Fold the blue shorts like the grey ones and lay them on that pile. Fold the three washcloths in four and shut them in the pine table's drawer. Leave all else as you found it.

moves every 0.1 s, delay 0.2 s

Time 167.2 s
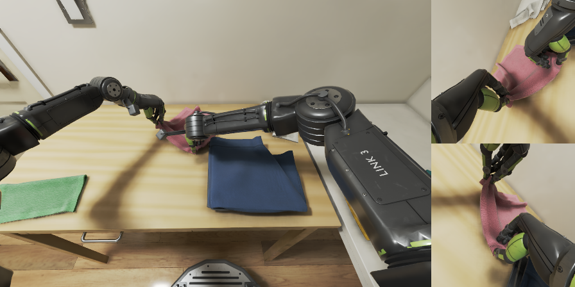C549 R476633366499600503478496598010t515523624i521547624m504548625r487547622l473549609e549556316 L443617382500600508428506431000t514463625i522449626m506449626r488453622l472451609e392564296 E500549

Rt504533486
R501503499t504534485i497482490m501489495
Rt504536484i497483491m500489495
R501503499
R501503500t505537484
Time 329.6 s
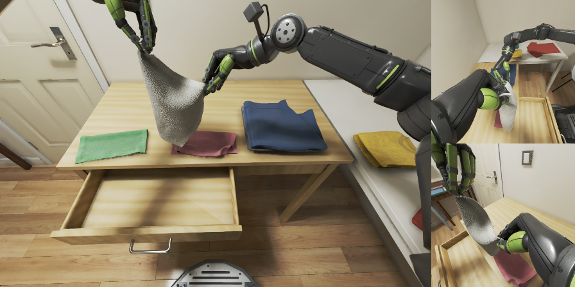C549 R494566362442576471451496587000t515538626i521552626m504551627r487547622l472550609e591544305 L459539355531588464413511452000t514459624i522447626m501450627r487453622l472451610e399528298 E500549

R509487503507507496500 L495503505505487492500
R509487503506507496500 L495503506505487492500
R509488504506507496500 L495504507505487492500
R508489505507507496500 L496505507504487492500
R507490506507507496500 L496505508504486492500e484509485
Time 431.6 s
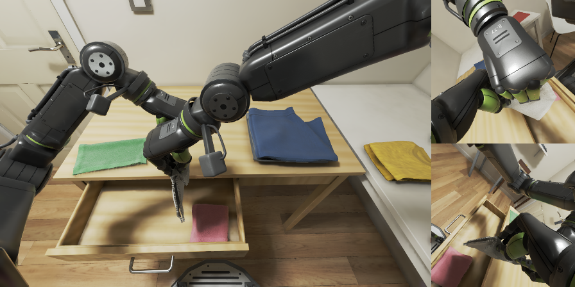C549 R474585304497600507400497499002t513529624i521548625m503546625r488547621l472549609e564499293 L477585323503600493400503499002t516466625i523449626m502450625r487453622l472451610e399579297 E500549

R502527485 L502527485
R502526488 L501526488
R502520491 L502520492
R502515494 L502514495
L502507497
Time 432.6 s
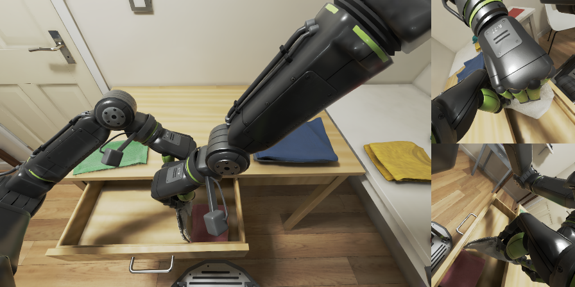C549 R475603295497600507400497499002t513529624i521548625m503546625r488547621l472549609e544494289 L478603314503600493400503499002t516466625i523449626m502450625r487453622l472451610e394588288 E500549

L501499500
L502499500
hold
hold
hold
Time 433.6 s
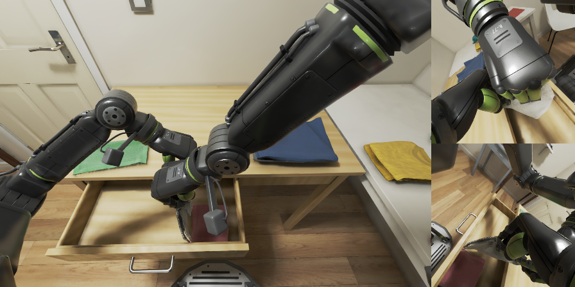C549 R475603295497600507400497499002t513529624i521548625m503546625r488547621l472549609e544494289 L478603314503600493400503499002t516466625i523449626m502450625r487453622l472451610e394588288 E500549

R501499499501501500500e504503504
Re503503504
hold
hold
hold
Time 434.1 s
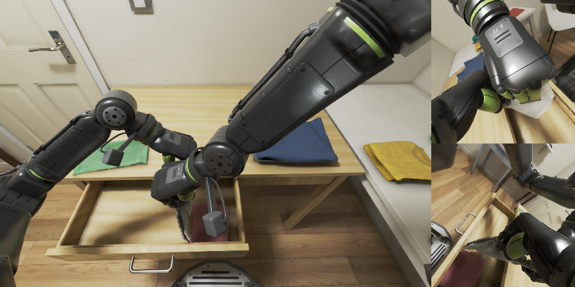C549 R475603295497600507400497499002t513529624i521548625m503546625r488547621l472549609e546495290 L478603314503600493400503499002t516466625i523449626m502450625r487453622l472451610e394588288 E500549

hold
R502501499500500498500 L502501499500500498500
R504504500500500496500 L504503500500500496500
R505506500500500494500 L505505501500500495500
R506507500500500493500 L506506501500500494500
R506508501500500493500 L506507501500500493500
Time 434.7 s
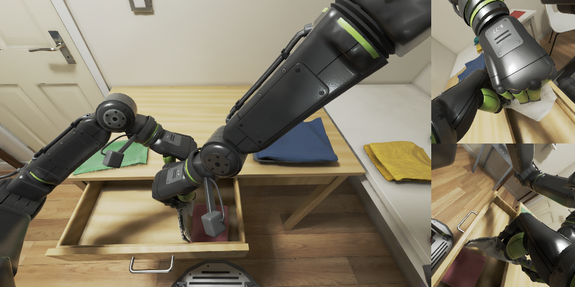C549 R476604295501600507400501499002t513529624i521547625m503546625r488547621l472549609e544495290 L479604314507599493400507499002t516466625i523449626m502450625r487453622l472451610e394590287 E500549

R507508501500500493500 L506507501500500492500
R507508501500500493500t506538484 L507507501500500492500
R506508500500500493500 L507507501501500493500
R506508500500500492500 L506507501501500493500
R507508500500500492500t506538483 L506507501500499493500
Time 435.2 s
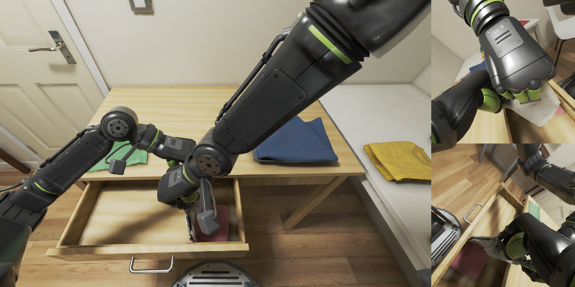C549 R480609296514599507401514499002t513529624i521547625m503546625r488547621l472549609e538495288 L483608315521598492402521499002t516466625i523448626m501450626r487453622l472451610e393595282 E500549

R506508500500500493500 L506507500500499493500
R505507500500500494500e493504501 L506506500500500494500
R504505500500500496500e496504502 L505504500500500496500
R504503500500500497500 L504502500500500497500
hold
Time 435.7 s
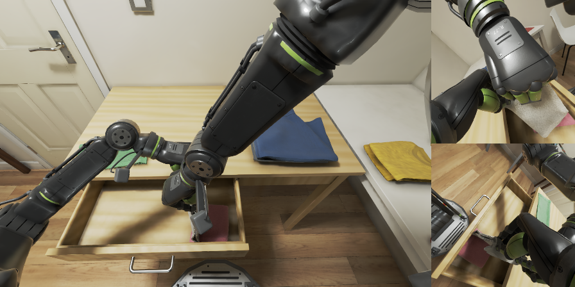C549 R483614297527596507404527499002t513529624i521547625m503546625r488547621l472549609e532496288 L486612316533594493406533498002t516465625i523448626m501450626r487453622l472451610e394600277 E500549

R501500499 L501500499
hold
hold
hold
hold
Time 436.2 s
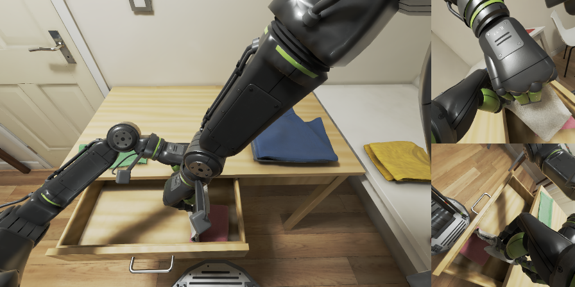C549 R484614297529596507404529499002t513529624i521547625m503546625r488547621l472549609e531497288 L486613316534594493406534498002t516465625i523448626m501450626r487453622l472451610e394601277 E500549

hold
Re503501503
Re506503505
R501499498e507504507
Re509505508
Re510506510
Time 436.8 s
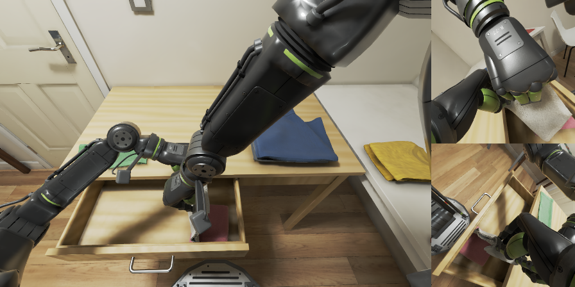C549 R484614297529596507404529499002t513529624i521547625m503546625r488547621l472549609e532497289 L486613316534594493406534498002t516465625i523448626m501450626r487453622l472451610e394601277 E500549

Re513509513
R501499498500499500500e516511515
Re520516518
Re524521521
Re526525523
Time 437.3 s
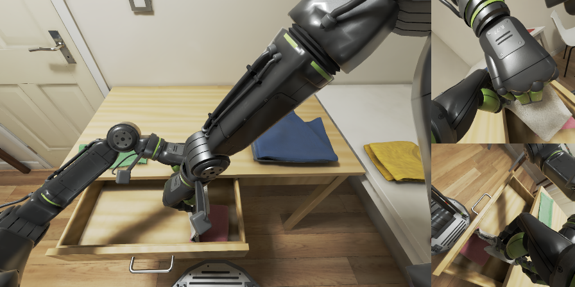C549 R483614297528596507404529499002t513529624i521547625m503546625r488547621l472549609e539501295 L486613316534594493406534498002t516465625i523448626m501450626r487453622l472451610e394601277 E500549

Re526530523
Re525534521
Re524537519 Le498498501
Re521538517
Re519541515
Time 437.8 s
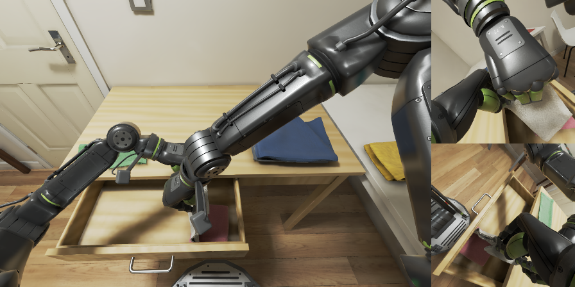C549 R483614297528596507404528499002t513529624i521547625m503546625r488547621l472549609e553515306 L486613316534594493406534498002t516465625i523448626m501450626r487453622l472451610e394601277 E500549

Re517544513
Re515546510
R501499499e513547507
Re509546504
Re506546501 Le500500500
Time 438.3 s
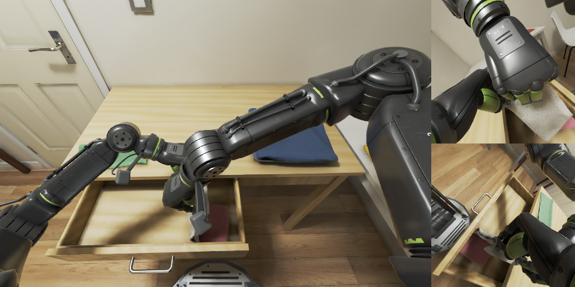C549 R483614297528596507404528499002t513529624i521547625m503546625r488547621l472549609e563538314 L486613316534594493406534498002t516465625i523448626m501450626r487453622l472451610e393600277 E500549

Re504545499
Re499546496
R497500499e496532497 L497500500
R493501499e491514499 L493501500
R488502500501500501500e489503501 L488502500500500501500
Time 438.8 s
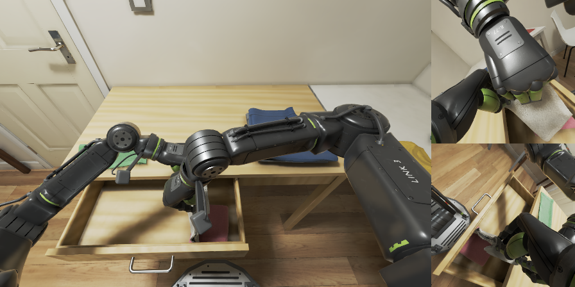C549 R483614297528596507404528499002t513529624i521547625m503546625r488547621l472549609e566564314 L486613316534594493406534499002t516465625i523448626m501450626r487453622l472451610e393600277 E500549

R484503500 L483503501
R482503499500500501500 L482503501500500502500
R482504499500500502500 L482504500
R482504499 L483504500500500502500
R483504499501500503500 L483504500500500502500
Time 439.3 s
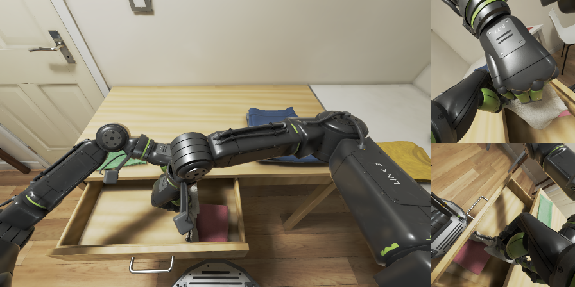C549 R475616297527596507404527499002t513529624i521547625m503546625r488547621l472549609e560568314 L478615317532594493405532498002t516465625i523448626m501450626r487453622l472451610e389598273 E500549

R483504499500500503500 L482504500500500503500
R483504499500500503500 L482504500500500503500
R482504499500500503500 L483504500500500503500
R483504499500500504500 L483505499501500504500
R484504498501500504500 L484505499
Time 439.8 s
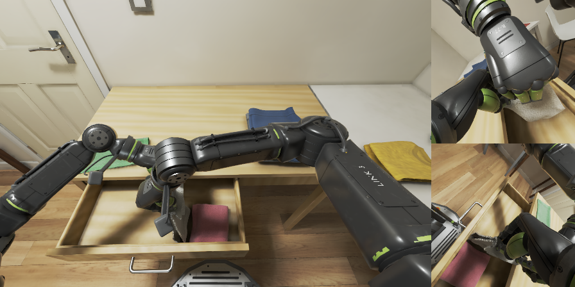C549 R465619297522597508403522499002t513530624i521547625m503546625r488547621l472549609e552571314 L468618317528596493404528498002t516465625i523448626m501450626r487453622l472451610e384595269 E500549

R486504498501500503500 L486504499500501503500
R489503499500500502500 L489503500
R492502499500500502500 L492501500500500502500
R496500499 L496500500
hold
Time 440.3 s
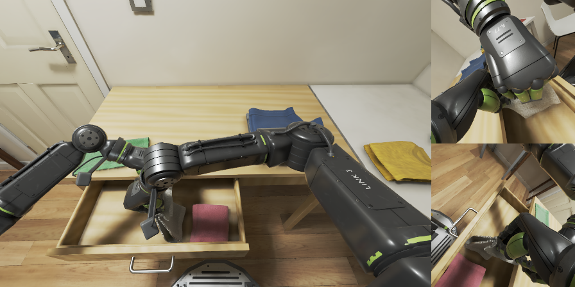C549 R457621298518598508402518499002t513530624i521548625m503546625r488547621l472549609e546574313 L460620317523597493403523499002t516465625i523448626m501450626r487453622l472451610e381593266 E500549

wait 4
L501499499
hold
R499500498 L499500499
R495503499500500501500 L495502499500500501500
R491505499500500502500 L491505500500500502500
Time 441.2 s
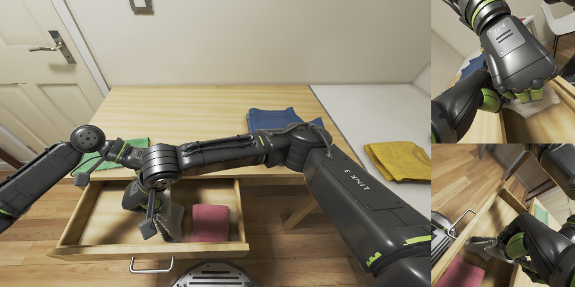C549 R456622297517598508401517499002t513530624i521548625m503546625r488547621l472549609e546574313 L459621317523597493403523499002t516465625i523448626m501450626r487453622l472451610e381592265 E500549

R486508499500500503500 L487509500500500503500
R484511498500500504500 L484511499500500504500
R483512498500500504500 L484511499501500504500
R484512498500500503500 L484512499501500504500
R485512498500501504500 L485513499500500504500
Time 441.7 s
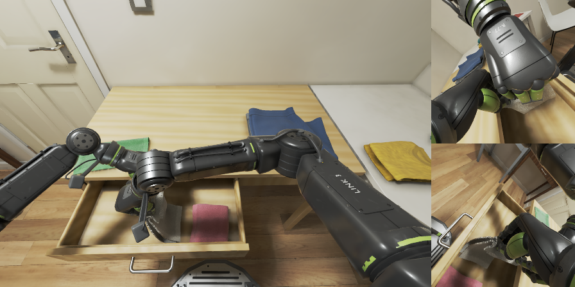C549 R449626297512599508401512499002t513530624i521548625m502546625r488547621l472549609e542577311 L452625317518598493402518499002t516466625i523448626m501450626r487453622l472451610e379591263 E500549

R485513498500501504500 L485513499500500503500
R485513498500500503500 L485513499500500503500
R485513498500500503500e489517490 L486513498500500503500
R486514498500500503500e490520488 L486514498
R486515498e489516489 L487515498500500502500
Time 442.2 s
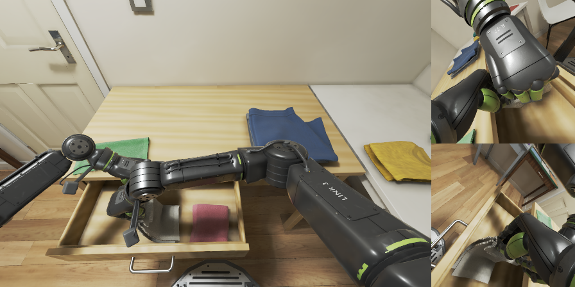C549 R440634297507599507400507499002t513530624i521548625m502546625r488547621l472549609e536583308 L443633317512599493401512499001t516466625i523449626m501450625r487453622l472451610e377589259 E500549

R487515498500500502500e489511491 L487515499501500503500
R488515497500500503500e490512491 L488515498500500503500
R489514498501500503500e492516488 L489514499500500502500
R491512498e492517486 L491512499500500502500
R493509498500500502500m503490494 L493509499
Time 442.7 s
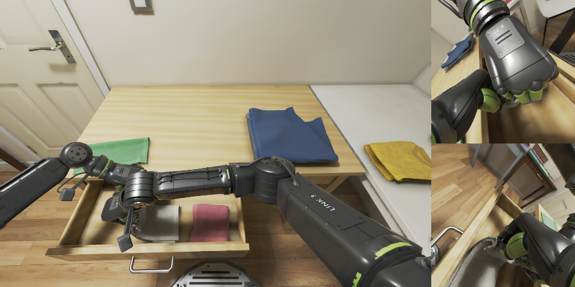C549 R432642297503600507400503499002t513530624i521548625m502546625r488547621l472549609e531591303 L435642316508599493400508499001t516466625i523449626m501450625r487453622l472451610e376589256 E500549

R496506498 L496505499
L499501499
hold
L501499500
hold
R501501499500500499500 L501500499
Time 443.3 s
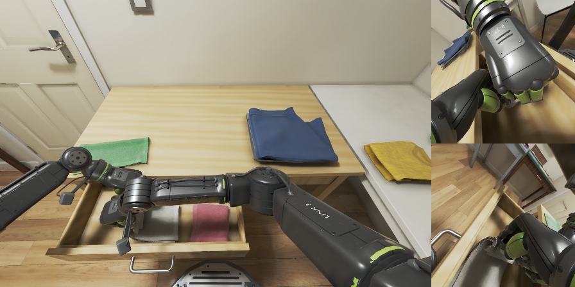C549 R429646296501600507400501499002t513530624i521548625m503547626r488547621l472549609e529596299 L432646316507599493400507499001t516466625i523449626m501450625r487453622l472451610e376590255 E500549

R502505498500500497500 L502504498501500498500
R503508497500500495500 L503508498501499496500
R505510497501500494500 L505510497500499494500
R508510497501499492500e493504494 L507508497500499493500
R510507496500499492500e495506494 L509506497500499492500
R512504496500499492500e496503496 L511503497501499492500
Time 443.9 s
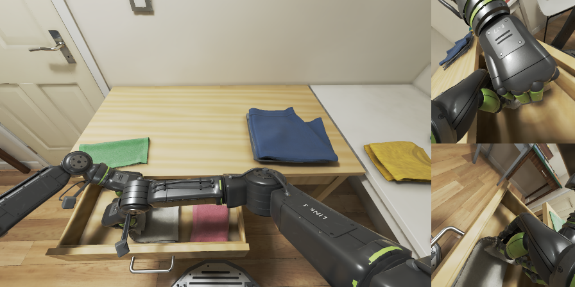C549 R431650296507599508400507499002t513530624i521548625m503547625r488547621l472549609e527596298 L434649315513599493401513498001t516466625i523449626m501450625r487453622l472451610e377591254 E500549

R514503497500499492500 L513502497501499492500
R515502497500499492500 L514501497500499492500
R517502497500500492500 L516502497500500492500
R518501497501500492500 L517501498500500493500
R518501497500499493500 L517500498500499493500
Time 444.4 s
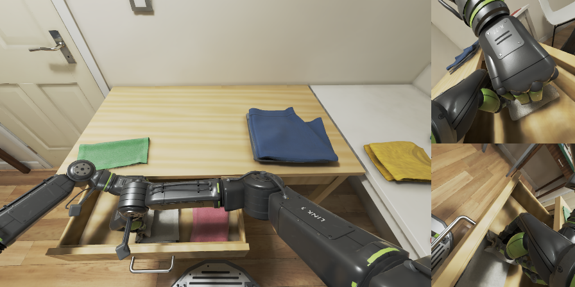C549 R437653295522597508403522497002t513530624i521548625m503546625r488547621l472549609e526597297 L440652314528596494404527496001t516465625i523448626m501450626r487453622l472451610e379596252 E500549

R516500497500499494500e503504498 L516499498500499494500
R513499497500499495500e502507496 L513499498500499496500
R509499498500500497500e501506496 L509499498501500497500
L504499499
R502499499
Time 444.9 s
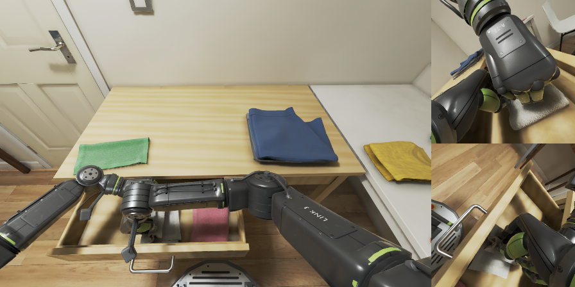C549 R446654293533594508406534496002t513530624i521548625m503546625r488547621l472549609e528598297 L448652313538592494408538495001t516465625i523448626m501449626r487453622l472451610e382601251 E500549

hold
hold
Rt506535485i497482491m502492495r500501501l499502500 L501499499t504464482i496522489m503509494r500498500l500498500
Rt504520493i499500499m501505499r499510502l498510501 L502499499t501481492i498507497m502498498r499488502l497490501
Rt502497499i500519501m500524502r498527502l498523501 L502499499499499500500t499507499i499484501m501482500r499478501l498479501
R501499499500499499500t502485501i500526501m500526502r499529501l499526500 Lt499521500i499474500m502477500r500471501l500473500
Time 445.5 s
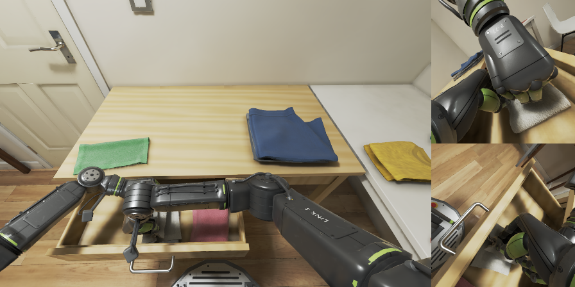C549 R447654293534594508406535497002t513530624i522548625m503547625r488548622l472550609e529599296 L449652313540592495408540496002t516464625i522447626m502449626r487452622l472450610e382601251 E500549

R501498499t502479501i499522499m501520499r501517499l501518499 L501498499t499525500i498479499m502482499r501481499
Rt501486501i499515499m501512499r502508498l501510499 Lt500516500i499487498m502487499r501490499
Rt500496500i500506499m501506499l502505499 Lt500505500i500496499m500494500l501495499
R502498499 L501498499t500499500
L501497499500500499500
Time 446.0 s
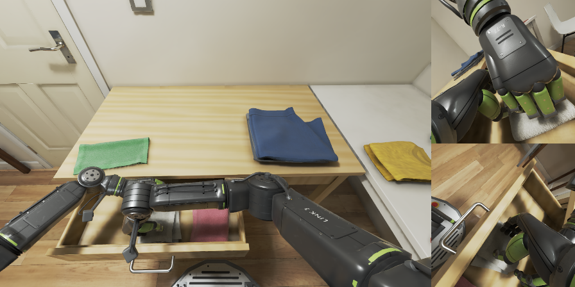C549 R448654293535593508407536496048t515514624i521578625m504577626r488577622l471579610e529599297 L450652313540591494408540495049t515486624i521422625m504423625r487422622l472422610e382601251 E500549

R501498500 Lt500499500
L501498500
R500497499 L501497500500500501500
R501494499500499503500 L500494499500499503500
R501490500500499505500 L500491499500499505500e492489502
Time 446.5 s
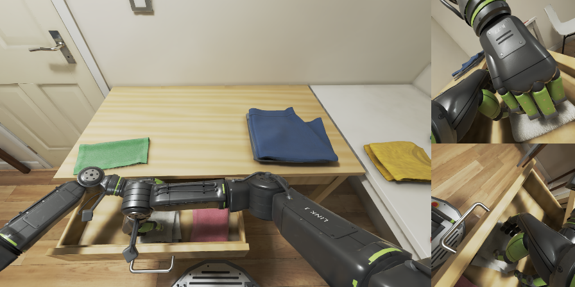C549 R448653293535593509407536496048t515515624i521578625m504578625r488579622l473581609e529599297 L450651313541591494409541494049t515485624i521421626m504421625r487422622l472419609e382601251 E500549

R500487501500500506500 L500487500500500506500
R499484500500500506500 L499484501500500506500
R499482501500499506500 L499482501500500506500
R500481501500499506500 L500481501499500506500
R502480501500500507500 L502481501499499506500
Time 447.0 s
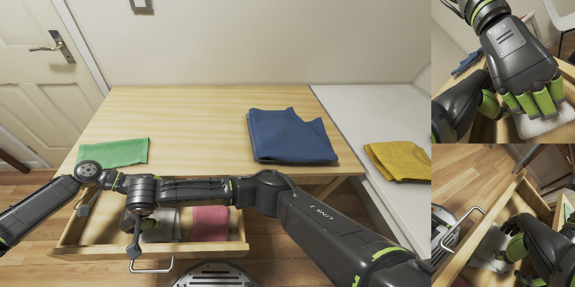C549 R447646294525596509403526494048t515515624i521578625m504578625r488579622l473581609e533598299 L449645314531595494405530494049t515485624i521421626m504421625r487422622l472419609e378595253 E500549

R503480502499500507500e511491509 L503481502500499507500
R505480503499500506500e512484514 L505480503500500507500
R506479503500499506500e513481515 L506479504500500506500
R508479504500499506500e515482514 L507479504500500506500
R508477504499500506500e516485511 L508478504499500506500
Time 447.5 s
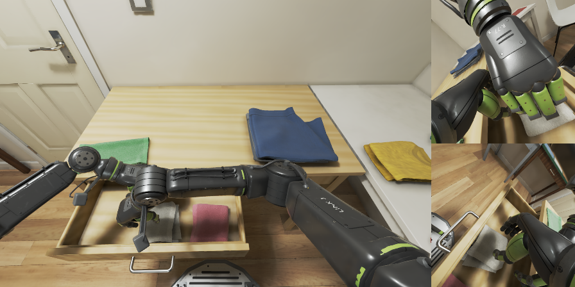C549 R447636295514599508401515494048t515515624i521578625m504578625r488579622l473581609e538595303 L449636315520598494402519493049t515485624i521421626m504421625r487422622l472419609e377591256 E500549

R509476505499500507500e517485510 L510477505499499506500
R511475506500499507500e519482510 L511476506500499507500
R512475507500499506500e519485508 L511475507500500507500
R511476506499500506500e517490505 L511475507500500506500
R507485503e511496502 L508484504
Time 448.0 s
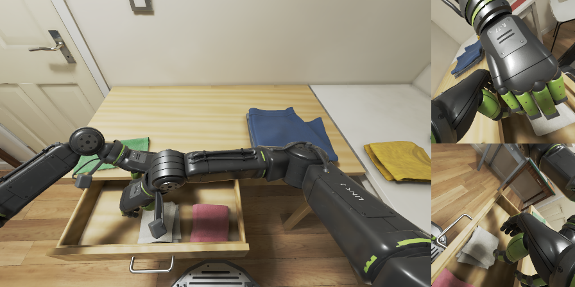C549 R451624298502600508400502492048t515515624i521578625m504579625r488579622l473581609e548586309 L453624318508599493401507491049t515485624i521421626m504421625r487422622l472419609e379589264 E500549

R503494500500500501500 L504494500500500501500
hold
hold
hold
R502499500 B500506500
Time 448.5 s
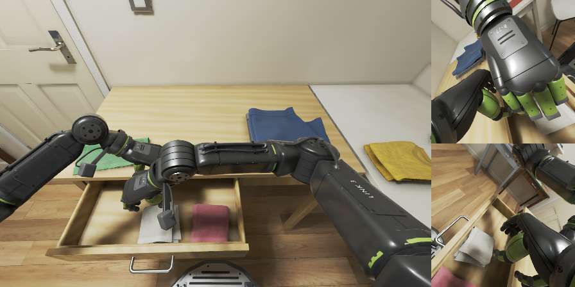C549 R453619300497600507400498492048t515515624i521578625m504578625r488579622l473581609e553583310 L455619320504600493400503491049t515485624i521421626m504421625r487422622l472419609e381588270 E500549

B499517500
B498529500
B497539500
B496548500
B496552500
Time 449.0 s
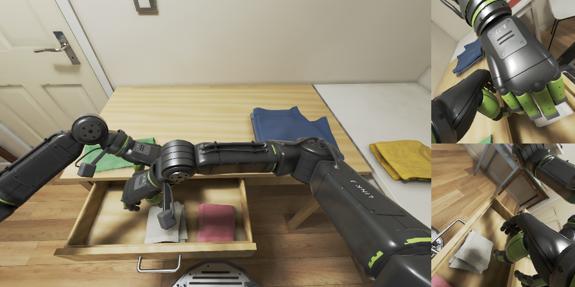C549 R453619300497600507400497492048t515515624i521578625m504578625r488579622l473581609e553583310 L455619320503600493400503491049t515485624i521421626m504421625r487422622l472419609e381588270 E500549

B496553500
B497552500
B497548500
B497541500
B497533500
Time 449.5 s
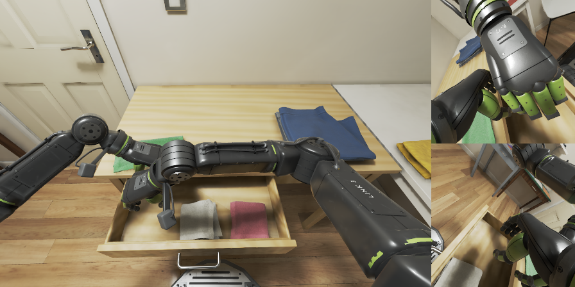C549 R454619300498600507400498493048t515515624i521578625m504578625r488579622l473581609e554583310 L456619320504600493400503491049t515485624i521421626m504421625r487422622l472419609e382588270 E500549

B498522500
B499510500
hold
hold
hold
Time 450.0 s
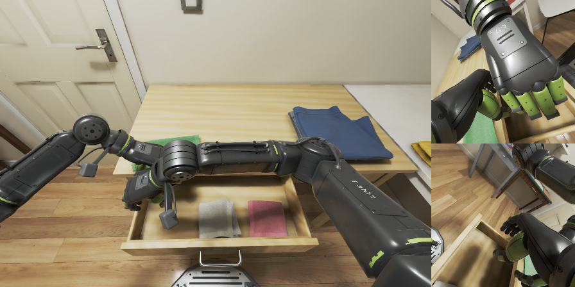C549 R455619300498600508400498493048t515515624i521578625m504579625r488579622l473581609e555583310 L457619320504600493400503491049t515485624i521421626m504421625r487422622l472419609e383589271 E500549

hold
hold
hold
hold
hold
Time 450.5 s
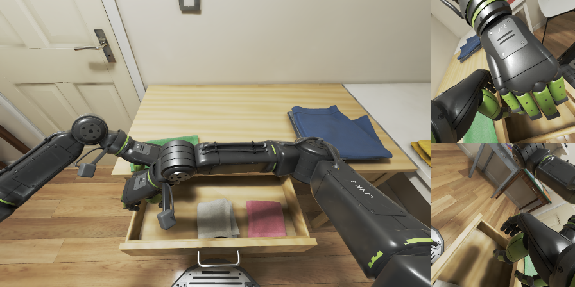C549 R453619300498600507400498492048t515515624i521578625m504579625r488579622l473581609e553583310 L455619320504600493400503491049t515485624i521421626m504421625r487422622l472419609e381588270 E500549

R504498506 L503498506
R507497514500499500500 L505497513
R511496522 L507497521500499500500
R514496527500499501500 L509497526
R515496529500499501500 L509497528500499500500
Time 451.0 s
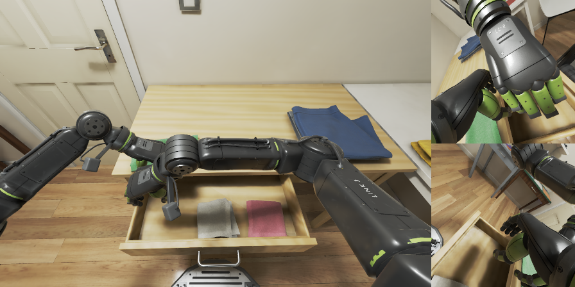C549 R455619304498600507400498492048t515515624i521578625m504579625r488579622l473581609e555582310 L457618324504600493400503491049t515485624i521421626m504421625r487422622l472419609e383589273 E500549

R514497528500498501500 L509497528501499500500
R513498528 L509498527501498500500
R512498528500499500500 L509498527
R512498528500499500500 L508498527
R512499529500499501500 L508499528501499501500
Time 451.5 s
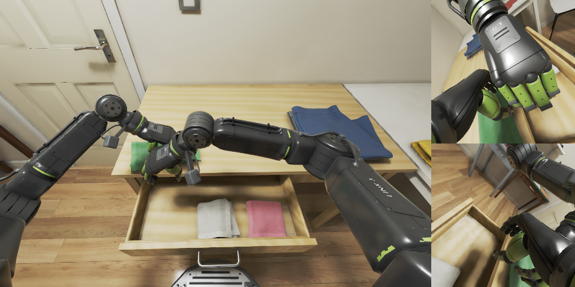C549 R462618320496600507401497489048t515515624i521578625m504578625r488579622l473581609e561580310 L461618339505600493401504488049t515485624i521421626m504421625r487422622l472419609e392590284 E500549

R511500529500499501500 L508500528501498501500
R511501528500498500500 L509500527
R510503527 L508503527501499500500
R509506527501499500500 L508506527500498500500
R509510528501499500500 L508509527500498500500
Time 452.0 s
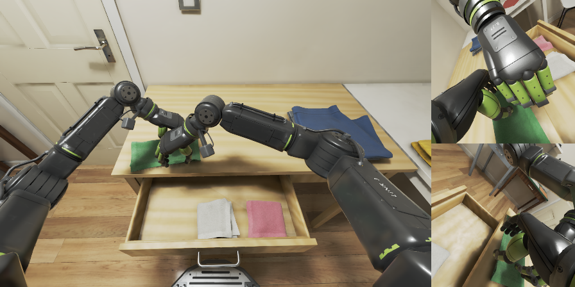C549 R468618336495600506401496486048t515515624i521578625m504579625r488579622l473581609e563579310 L465618355504600493401503487049t515485624i521421626m504421625r487422622l472419609e402589294 E500549

R509512528501498500500 L508511527501498500500
R507512525 L507512524
R506512522 L506511521501499500500
R505510516500499500500 L505509516
R504506511 L504506511501499501500
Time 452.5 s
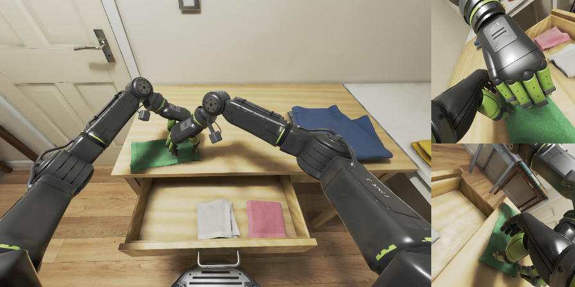C549 R472624350495600506401496483048t515515624i521578625m504579625r488579622l473581609e559580310 L469624369505600493401504484049t515485624i521421626m504421625r487422622l472419609e415587302 E500549

R502502506 L502502505
L501499501
hold
hold
hold
hold
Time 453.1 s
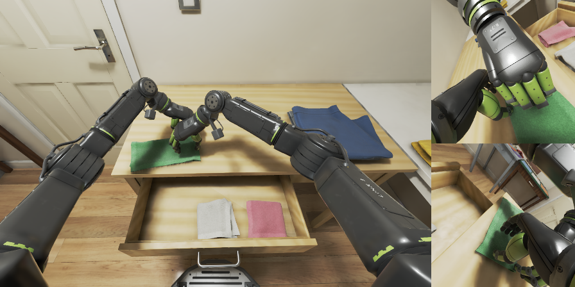C549 R473627355495600506402496482048t515515624i521578625m504579625r488579622l473581609e555581310 L470627374504600494402503483049t515485624i521421626m504421625r487422622l472419609e420585305 E500549

hold
R502499498
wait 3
R500501499 L500501498
R499503498e498498501 L499503498
R499504498 L499505498
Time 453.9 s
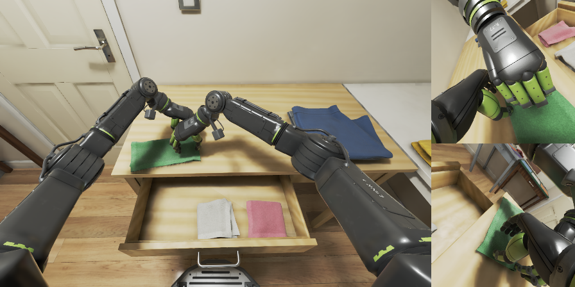C549 R473627355495600506402496483048t515515624i521578625m504579625r488579622l473581609e556581310 L470627374504600494402503483049t515485624i521421626m504421625r487422622l472419609e420585305 E500549

R499505499 L499505498500500499500
R498506498 L499506498
R499506498 L499506498
R500504498 L500504498
R500502498501500500500 L501502498
